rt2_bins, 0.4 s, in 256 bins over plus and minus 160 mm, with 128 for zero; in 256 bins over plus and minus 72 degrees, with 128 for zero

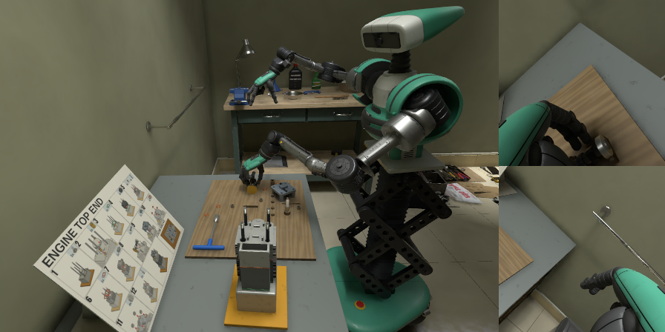R 507 -245 321, 0 1 -100, 98 17 1, 96, tips 15 -13 123, 23 104 125, 6 106 125, -10 40 66, -22 39 59. L 556 -2 44, -1 1 -100, -100 3 1, 29, tips 15 -25 124, 23 -69 126, 6 -69 125, -10 -40 66, -21 -39 59. Base. Camera 504 1062 646, 5 -89 -44, -100 -4 -4

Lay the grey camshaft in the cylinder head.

0 128 128 128 128 128 128 0 128 128 128 128 128 128 128 128 128 128 128 128 128 128 128 128 127 125 128 128 128 184 128 125 128 128 130 128 128 130 128 128 128 128 128 128 128 128 128 128
